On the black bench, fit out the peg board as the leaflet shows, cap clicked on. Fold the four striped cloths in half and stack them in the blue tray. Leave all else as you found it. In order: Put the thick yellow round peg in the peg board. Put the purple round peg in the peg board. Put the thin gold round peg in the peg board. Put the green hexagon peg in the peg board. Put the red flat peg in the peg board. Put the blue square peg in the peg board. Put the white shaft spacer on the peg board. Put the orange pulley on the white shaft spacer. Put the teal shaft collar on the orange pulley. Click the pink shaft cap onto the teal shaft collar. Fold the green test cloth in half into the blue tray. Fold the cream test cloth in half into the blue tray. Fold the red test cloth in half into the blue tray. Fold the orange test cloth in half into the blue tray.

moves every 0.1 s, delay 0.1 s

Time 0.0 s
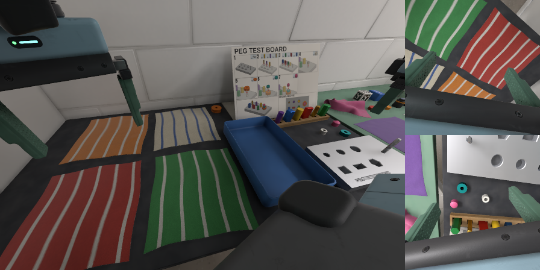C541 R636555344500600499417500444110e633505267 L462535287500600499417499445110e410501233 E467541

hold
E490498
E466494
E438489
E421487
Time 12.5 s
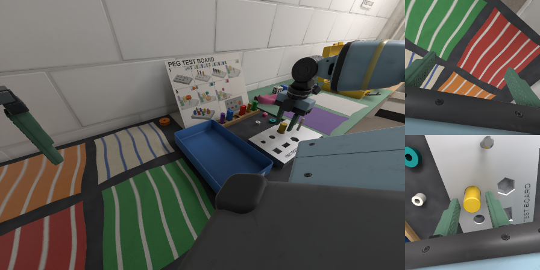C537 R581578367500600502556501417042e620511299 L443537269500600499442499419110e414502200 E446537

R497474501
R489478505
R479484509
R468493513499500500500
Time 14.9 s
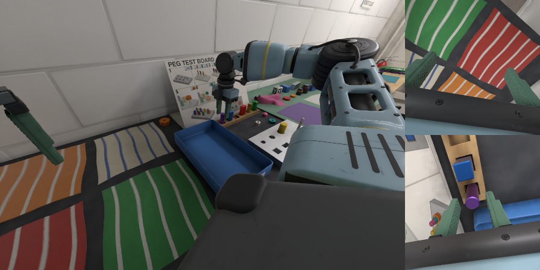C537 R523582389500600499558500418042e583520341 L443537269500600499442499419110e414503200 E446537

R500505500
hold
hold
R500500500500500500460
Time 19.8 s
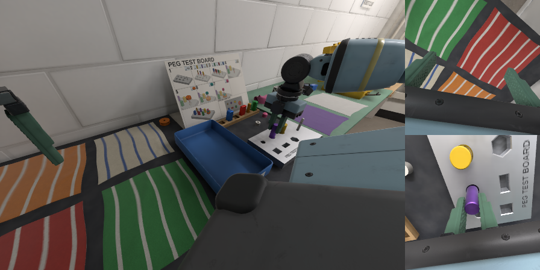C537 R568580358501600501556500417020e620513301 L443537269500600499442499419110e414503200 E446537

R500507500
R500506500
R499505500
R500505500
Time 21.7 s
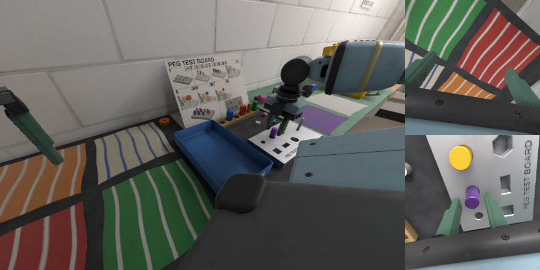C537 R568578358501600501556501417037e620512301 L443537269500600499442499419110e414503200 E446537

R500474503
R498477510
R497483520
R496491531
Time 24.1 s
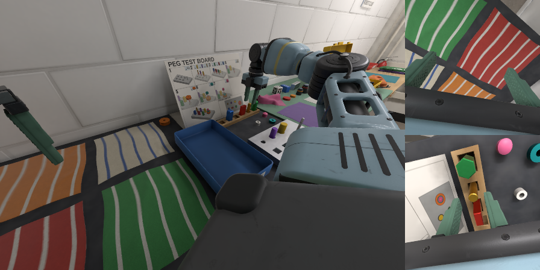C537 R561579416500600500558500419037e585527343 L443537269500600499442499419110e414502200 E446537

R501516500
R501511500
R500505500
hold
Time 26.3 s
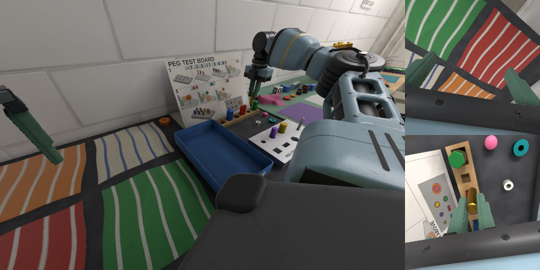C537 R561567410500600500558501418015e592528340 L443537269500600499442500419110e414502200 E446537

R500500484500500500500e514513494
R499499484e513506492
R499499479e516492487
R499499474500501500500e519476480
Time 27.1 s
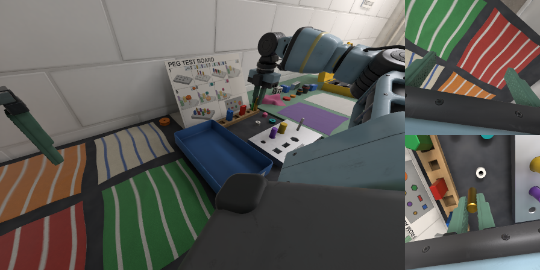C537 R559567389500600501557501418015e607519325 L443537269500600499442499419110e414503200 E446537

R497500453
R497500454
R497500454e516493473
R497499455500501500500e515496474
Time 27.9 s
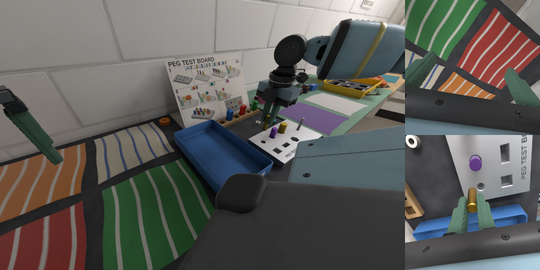C537 R557568353500600501556501417015e618512304 L443537269500600499442499419110e414502200 E446537

R500514494
R500514499
R500511500
R500507500
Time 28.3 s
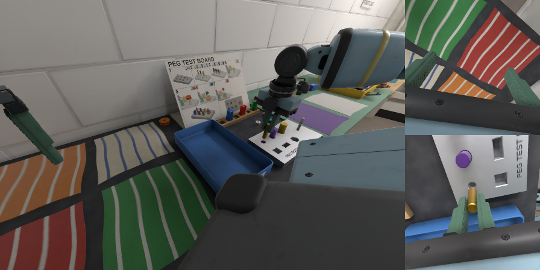C537 R556574350500600501556501417015e619513304 L443537269500600499442499419110e414502200 E446537

hold
hold
R500500500
R500502500
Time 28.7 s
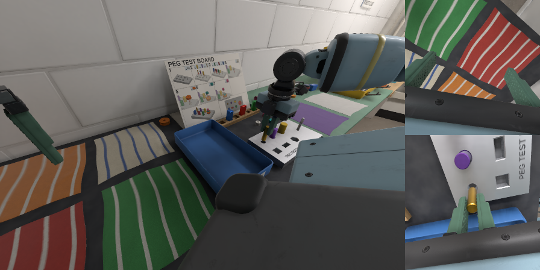C537 R556575350500600501556501417015e619513304 L443537269500600499442499419110e414502200 E446537

R501504501
R501506501
R501507500
R500507500
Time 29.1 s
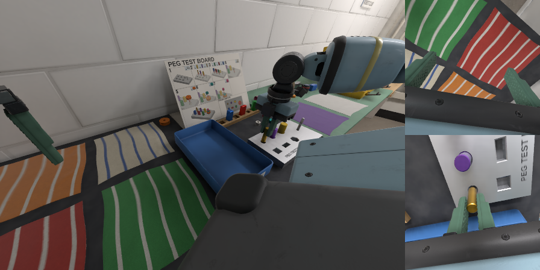C537 R557578350500600501556501417015e619513304 L443537269500600499442499419110e414502200 E446537

R500507500
R500508500
R500508500
R500506500
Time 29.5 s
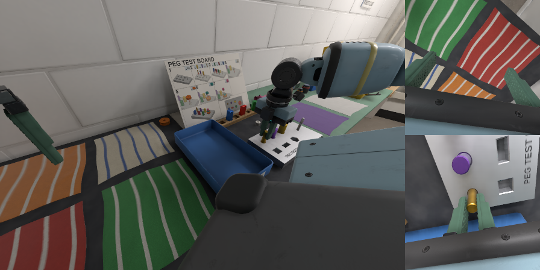C537 R557581350500600501556501417015e619514305 L443537269500600499442499419110e414502200 E446537

R500505500
R500503500
hold
hold
R500501500500500500526
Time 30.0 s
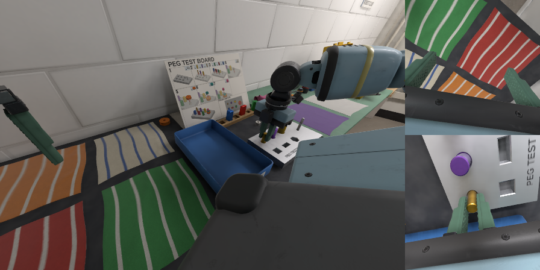C537 R557582350500600501556501417015e619514305 L443537269500600499442499419110e414502200 E446537

hold
hold
hold
hold
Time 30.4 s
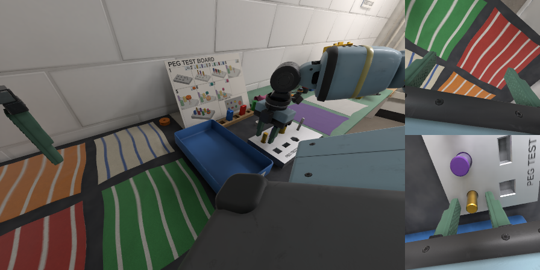C537 R557583350500600501556501417041e619514305 L443537269500600499442499419110e414502200 E446537

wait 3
R500496500
R500491500
R500483500
R500477500
R500474501
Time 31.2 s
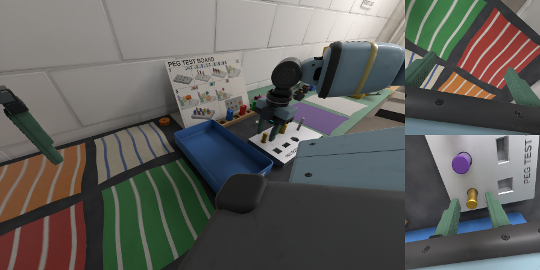C537 R557577350500600501556501417041e619513304 L443537269500600499442499419110e414502200 E446537

R501474504
R503479513
R505485524
R506493535
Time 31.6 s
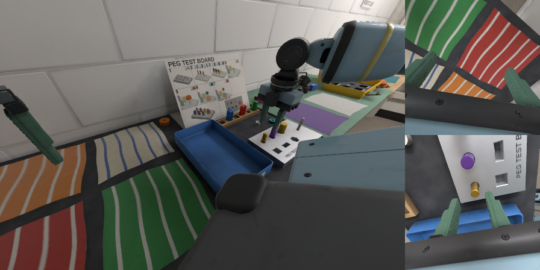C537 R558567354500600501556501417041e617512306 L443537269500600499442499419110e414502200 E446537

R508498542
R508501544500499500500
R509501545
R509501545
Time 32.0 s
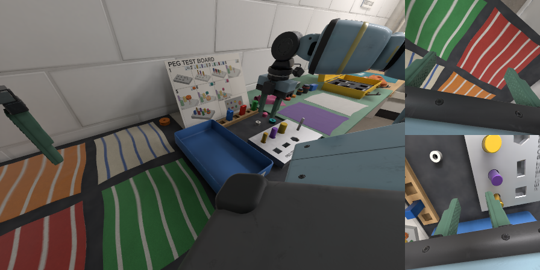C537 R561566372500600500557500418041e613515316 L443537269500600499442499419110e414502200 E446537

R509501545
R508501546
R508501545501499500500
R507501539e481522527
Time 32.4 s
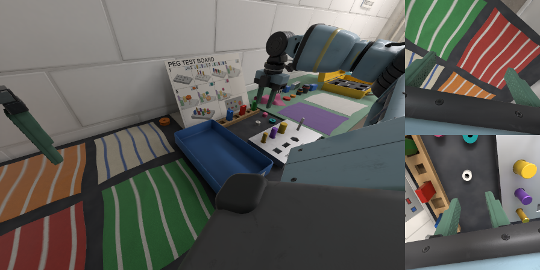C537 R565567391500600500557500418041e605522328 L443537269500600499442499419110e414502200 E446537

R506500533
R505500529
R504500524
R503501518500499499500e485506511
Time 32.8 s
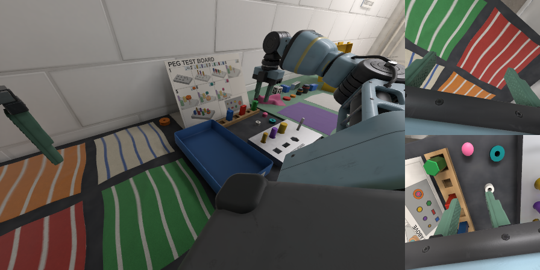C537 R567567405499600500557500418041e597531337 L443537269500600499442499419110e414502200 E446537

R502501515e486493508
R501500515e485485507
R501499516e484482504
R500500516e481483506
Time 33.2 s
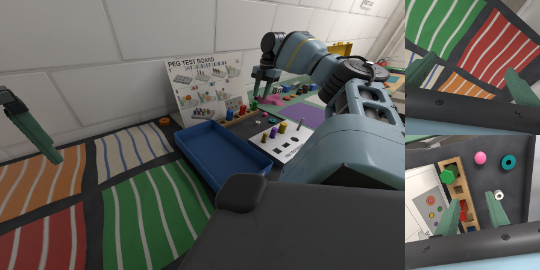C537 R569568412500600499558499418041e590526340 L443537269500600499442499419110e414503200 E446537

R501502517e477485508
R502505519500499500500e472490510
R501506519
R501512515
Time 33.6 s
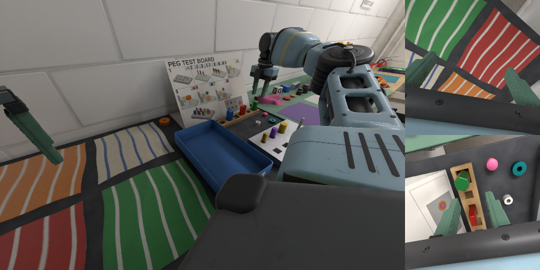C537 R570569419500600500558500418041e579522344 L443537269500600499442499419110e414502200 E446537

R501517510
R501520505
R501520502
R500520500
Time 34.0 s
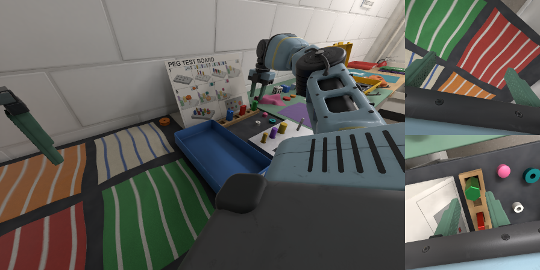C537 R571576423500600500558500418041e576525346 L443537269500600499442499419110e414503200 E446537

R500520500
R500516500
R500511500
R500505500
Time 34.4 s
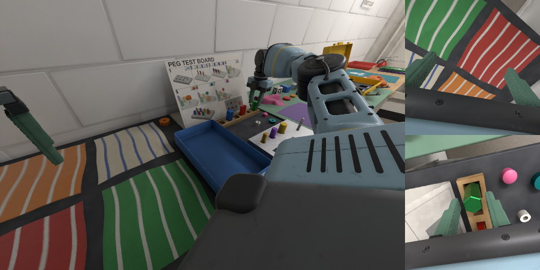C537 R570583423500600500558500418041e578528346 L443537269500600499442499419110e414503200 E446537

hold
R500500500
hold
R500500500500500500460
R501500500
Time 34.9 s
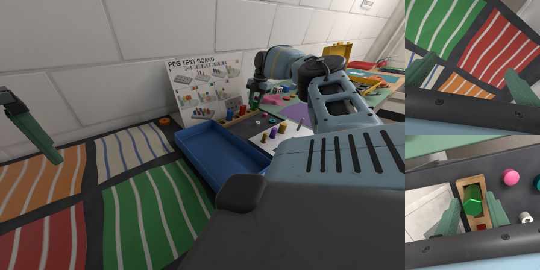C537 R571584423500600500558500418041e578528346 L443537269500600499442499419110e414503200 E446537

R501500499
hold
hold
hold
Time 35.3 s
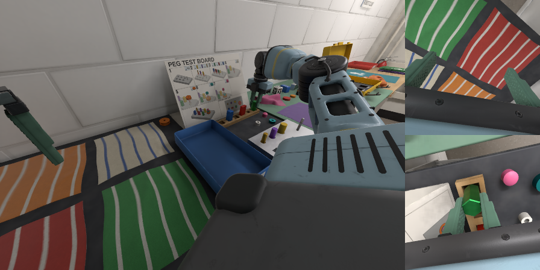C537 R571584422500600500558500418025e579528346 L443537269500600499442499419110e414503200 E446537

R500497500
R500492500
R500485500
R500479500
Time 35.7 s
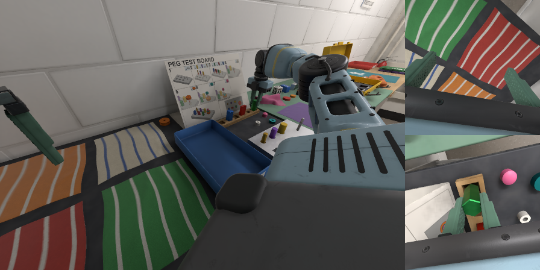C537 R571581422500600500558500418025e578527346 L443537269500600499442499419110e414503200 E446537

R500476500
R500476500
R500476499
R501476496
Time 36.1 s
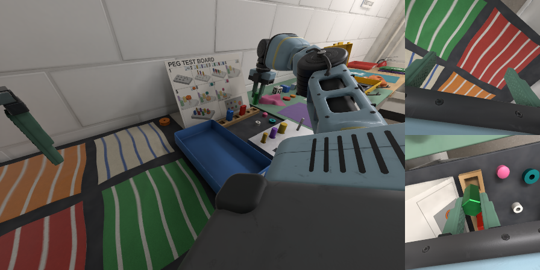C537 R571571422500600500558500418025e575523346 L443537269500600499442499419110e414503200 E446537

R503478490
R506482484
R507490482
R507496483500501500500
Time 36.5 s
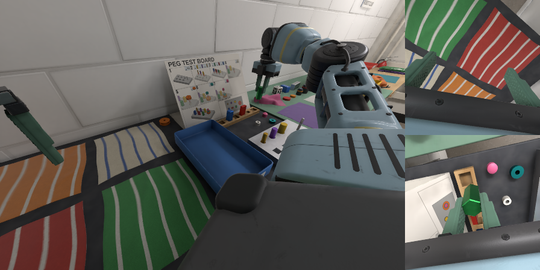C537 R572564417500600500558500419025e584521342 L443537269500600499442500419110e414503200 E446537

R506499484
R506499484
R505499483e520511491
R505499483e519505488
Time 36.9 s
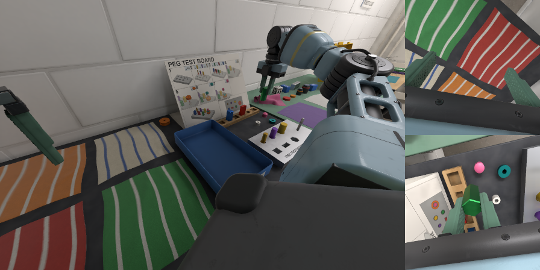C537 R574563410500600500558500418025e594526337 L443537269500600499442499419110e414503200 E446537

R505499483e518498486
R505500483e517493485
R505500483500501500500e516490484
R505500481e516485481
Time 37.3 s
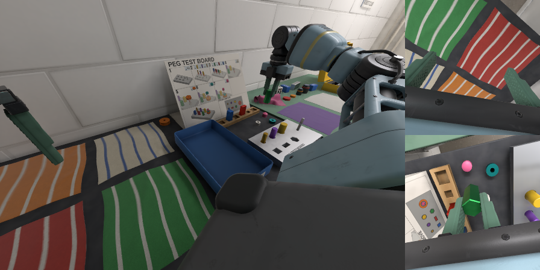C537 R576563403500600501558500418025e602524331 L443537269500600499442500419110e414503200 E446537

R508500472e520479472
R511499462e525478464
R512499457500501501500e526482461
R511500457
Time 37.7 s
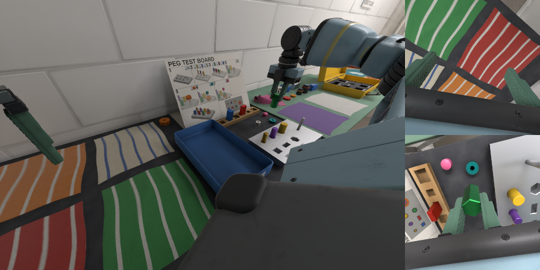C537 R580563388500600501557501418025e612516317 L443537269500600499442500419110e414502200 E446537

R511501457
R511500457e520496462
R511499458e518500463
R511499459
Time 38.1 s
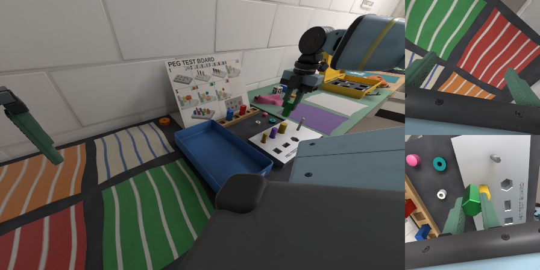C537 R585563370500600501557501418025e621513300 L443537269500600499442499419110e414503200 E446537

R509499463500501500500
R508501468
R506505478e509509482
R504510487e509517492
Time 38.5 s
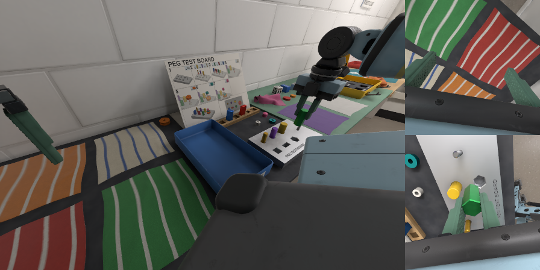C537 R588564356500600502556502417025e626515287 L443537269500600499442500419110e414502200 E446537

R502514494e506515498
R500516498
R500516499
R500515500
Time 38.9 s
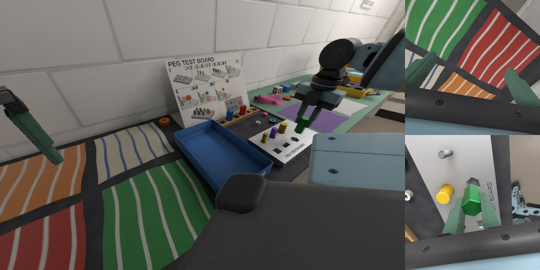C537 R589571355500600501556501417025e628519286 L443537269500600499442499419110e414503200 E446537

R500512500
R500509500
hold
R500501500
